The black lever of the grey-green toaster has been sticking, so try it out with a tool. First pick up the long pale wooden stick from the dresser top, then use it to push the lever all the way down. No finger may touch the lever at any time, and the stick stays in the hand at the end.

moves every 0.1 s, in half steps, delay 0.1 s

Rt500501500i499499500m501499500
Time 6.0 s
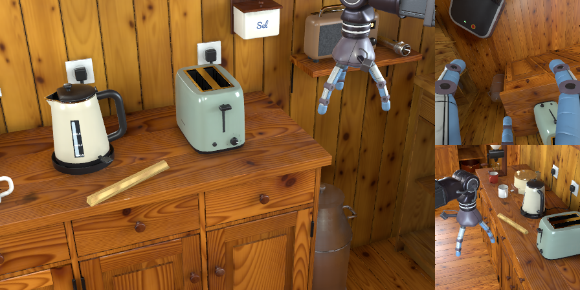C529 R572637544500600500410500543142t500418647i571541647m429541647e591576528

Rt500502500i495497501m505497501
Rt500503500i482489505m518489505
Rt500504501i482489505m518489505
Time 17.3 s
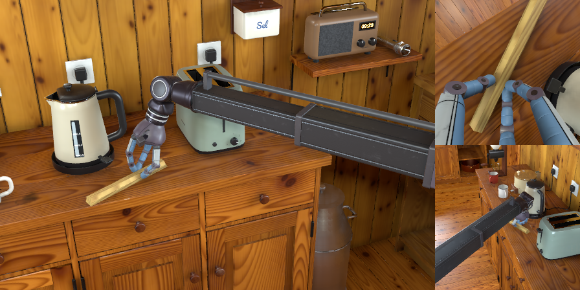C529 R440708591460591488431479570012t500469646i505501647m494503648e485652584

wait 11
R511500500500504500500
R524500501500506500500
R542500502500512500500m511494494
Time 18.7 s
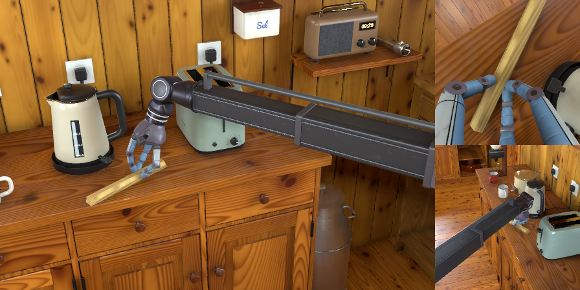C529 R440708591460591488432479570012t500469646i506501647m494503648e485652584

R558500503500514500500
R567500503500518500500
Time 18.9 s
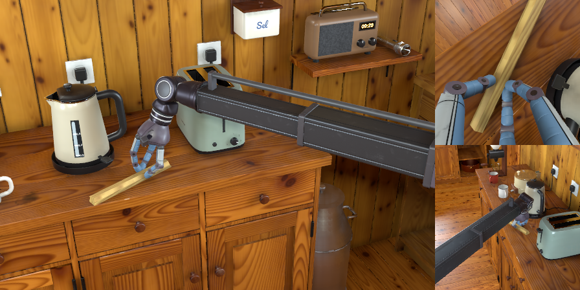C529 R444708591460591489434479572012t500469646i506501647m494503648e488652584

R569500503500518500500t500504499
R569500503500518500500
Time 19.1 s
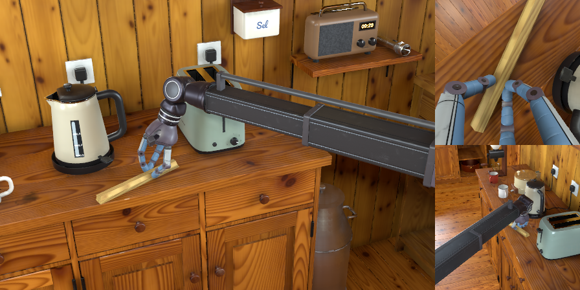C529 R449708591460591492438479575012t500469646i506501647m494503648e493652583

R569500503500518500500
R569500503500518500500
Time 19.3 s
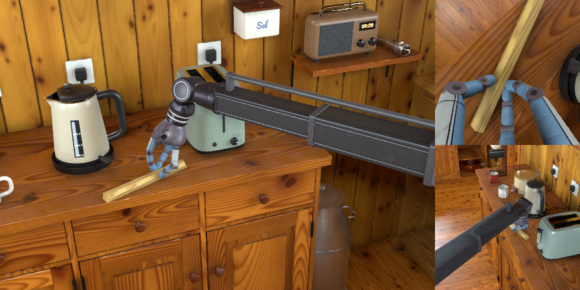C529 R455708592459591493442479579012t500469646i506501647m494503648e499652581

R567500503500518500500
R558500503500516500500
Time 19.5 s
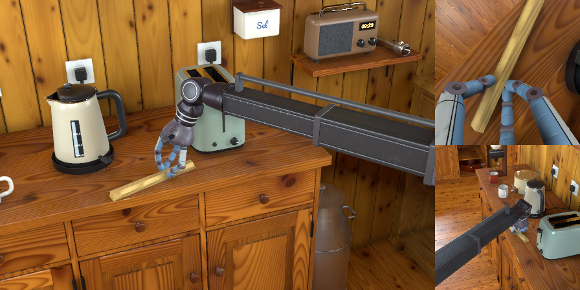C529 R461708592459591495446479581012t500469646i506501647m494503648e505652580

R545500502500514500500
R528500499
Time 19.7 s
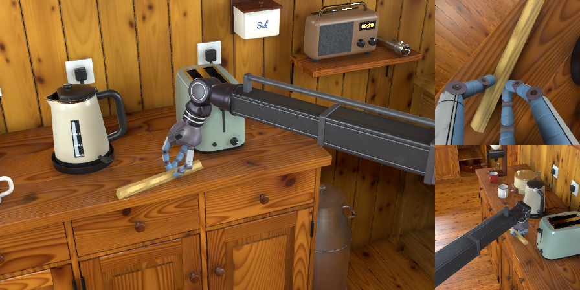C529 R465708592459591497450479584012t500469646i506501647m494503648e510652579

hold
hold
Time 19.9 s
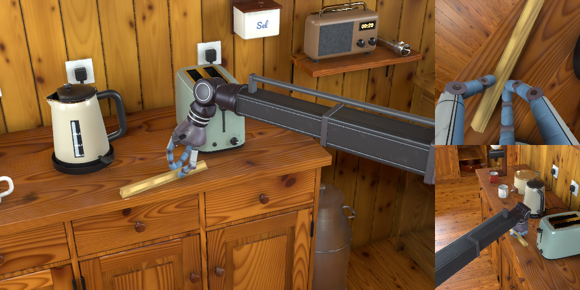C529 R468708592459591498452479585012t500469646i506501647m494503648e513652578

hold
Rt500492500i502504500m497502500
Rt500489502
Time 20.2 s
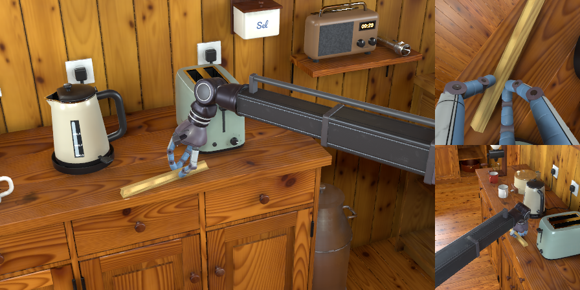C529 R468708592459591499452480585013t500469646i506501647m494503648e513652578

Rt500489502
Rt500488501i500501499m500501499
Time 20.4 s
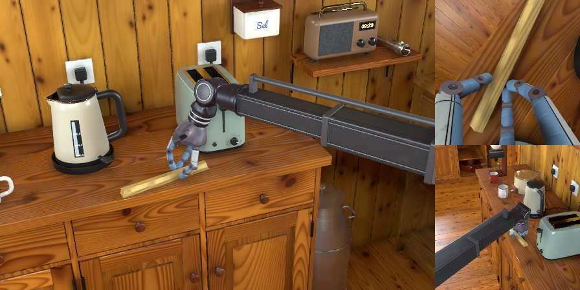C529 R468708592459591499452480585021t500461647i507504647m492504648e513652578

Rt500490500m501500499
Rt500491500
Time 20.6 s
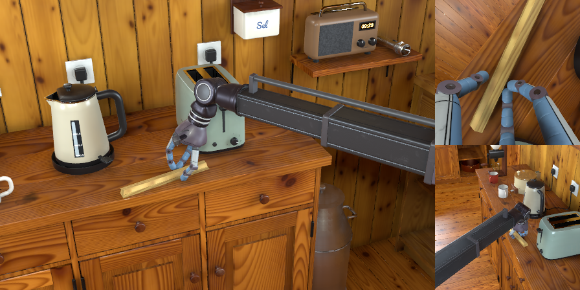C529 R468708592459591499452480585026t500454648i507504647m492504647e513652578

Rt500492499
Rt500492499
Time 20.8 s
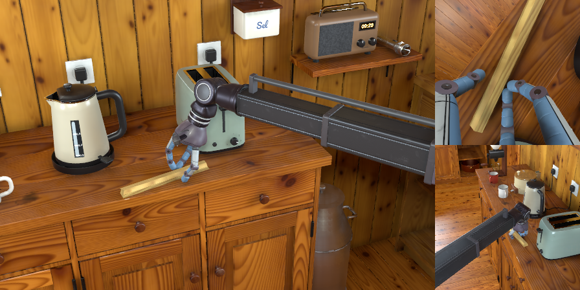C529 R468708592459591499452480585029t500450648i507504647m492504647e513652578

Rt500493499
Rt500493498
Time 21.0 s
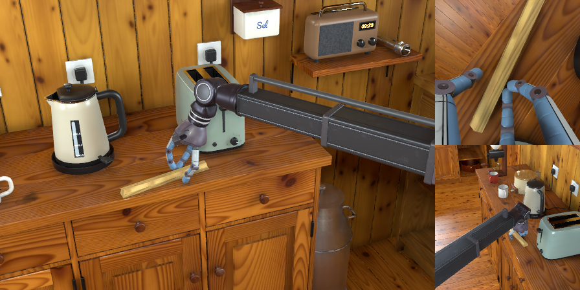C529 R468708592459591498452480585032t500445647i507504647m492504647e513652578

Rt500493498
Rt500495499
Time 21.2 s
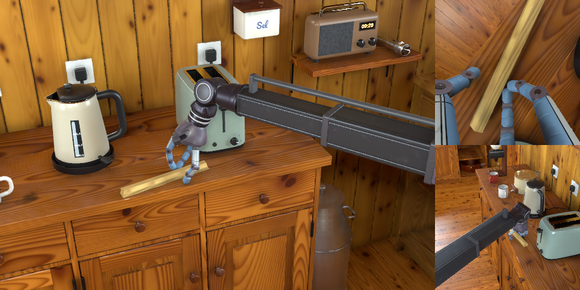C529 R468708592459591498452480585035t500441646i507504647m492504647e513652578

Rt500502501
Rt500505501
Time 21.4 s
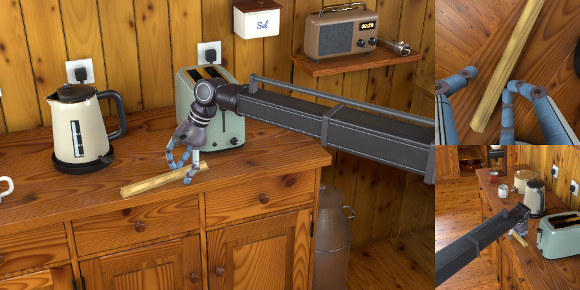C529 R468708592459591498452480585037t500438645i507504647m492504647e513652578

R500494500t500506501
R500482500t500508501e500482500
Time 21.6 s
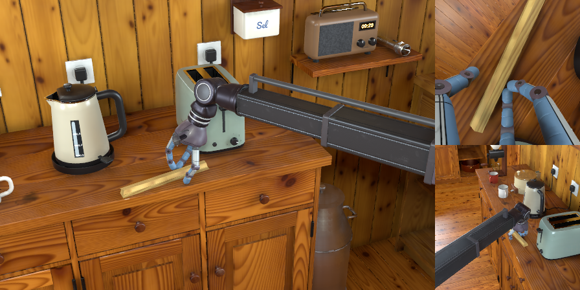C529 R468708592459591498452480585034t500442646i507504647m492504647e513652578

R501464501t500503501e500466500
R501452501t500500501e500454500
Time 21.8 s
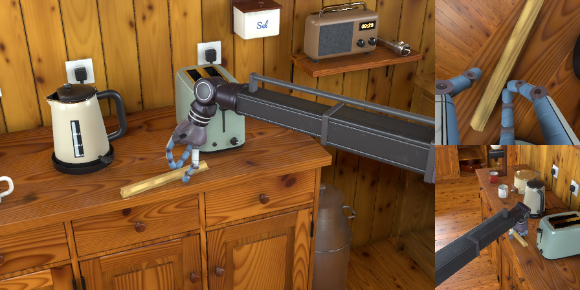C529 R468707592459591499452480585031t500446647i507504647m492504647e513652578

R501452501t500498500e500454500
R500466500e500466500
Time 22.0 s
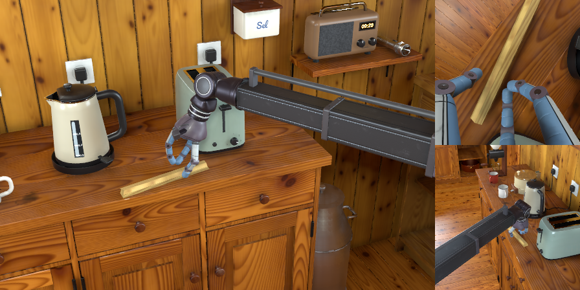C529 R468703592459591499452479585032t500445647i507504647m492504647e514648578

hold
Rt500499500
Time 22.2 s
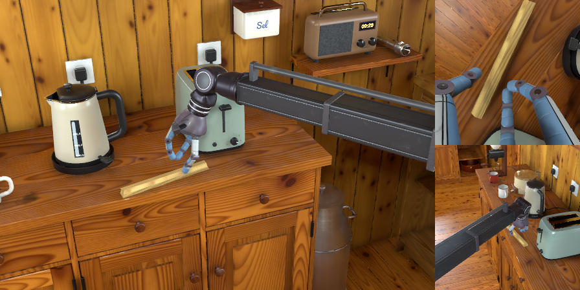C529 R468700592459591499452479585032t500445647i507504647m492504647e514644578

hold
hold
R493506496501500493500
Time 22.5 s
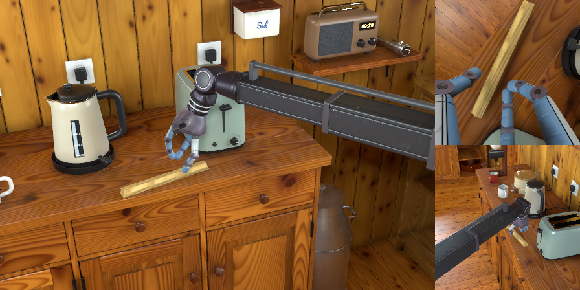C529 R468700592459591499452480585033t500444647i507504647m492504647e513644578

R484512493501498484500
R469520487502498472500
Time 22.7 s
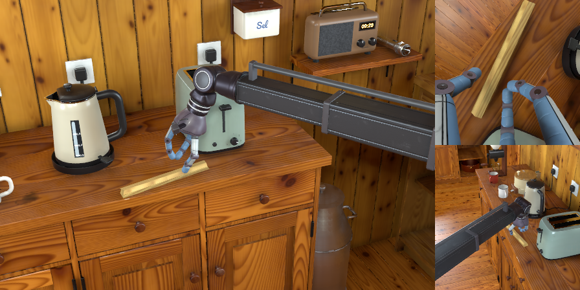C529 R468700592460592499452480585033t500444647i507504647m492504647e513644578

R460524484503498462500
R453524480505498455500
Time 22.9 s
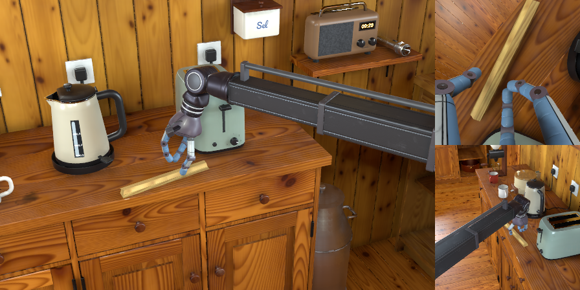C529 R465702591467595499449484585033t500444647i507504647m492504647e508644577

R453518480506500453500
R459512482506502459500
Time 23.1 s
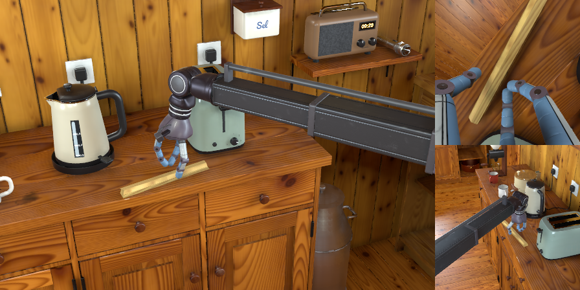C529 R462704589480598500447489584033t500444647i507504647m492504647e498644576

R467506485506502467500
R480502492504502479500
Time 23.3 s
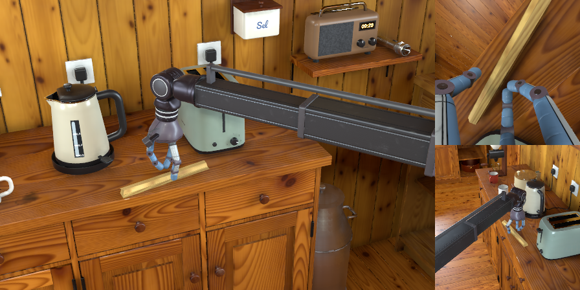C529 R459705588491600502447494584033t500444647i507504647m492504647e487644574

hold
hold
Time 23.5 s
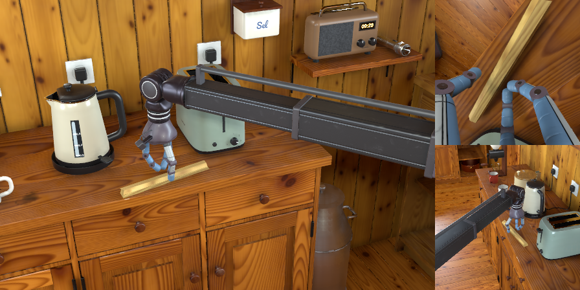C529 R457705587497600503447496584033t500444647i507504647m492504647e481644573

hold
hold
hold
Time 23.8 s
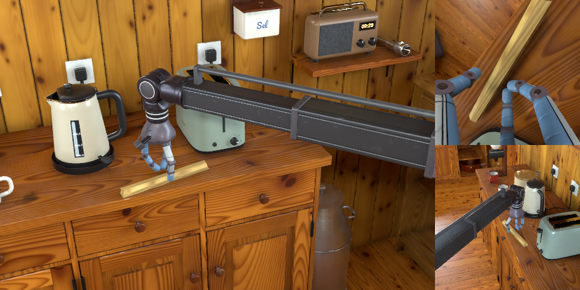C529 R457705587498600503447497585033t500444647i507504647m492504647e480644573

R500502500
R500504500
R500506500
R500506500
